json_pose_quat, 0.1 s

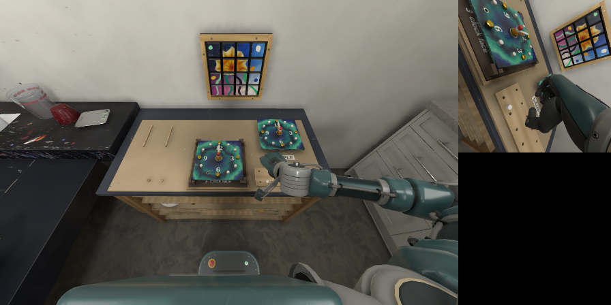R 430 -172 910, 21 -30 -93, 88 47 5, 15, tips 17 25 107, 18 68 108, 6 43 74, -10 41 66, -21 39 59. Base. Head 0 54. Camera 126 -4 1456, 59 0 -81, 0 -100 0
{"arm": {"position": [0.430, -0.172, 0.910], "rotation": [0.171, 0.511, 0.839, -0.075], "gripper": 0.015, "thumb": [0.017, 0.025, 0.107], "index": [0.018, 0.068, 0.108], "middle": [0.006, 0.043, 0.074], "ring": [-0.010, 0.041, 0.066], "little": [-0.021, 0.039, 0.059]}, "base": [0.000, 0.000, 0.000], "head": [-0.001, 0.941]}

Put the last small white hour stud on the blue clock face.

{"arm": {"position": [0.425, -0.171, 0.909], "rotation": [0.106, 0.550, 0.827, -0.048], "thumb": [0.018, 0.025, 0.106], "index": [0.017, 0.068, 0.108]}}
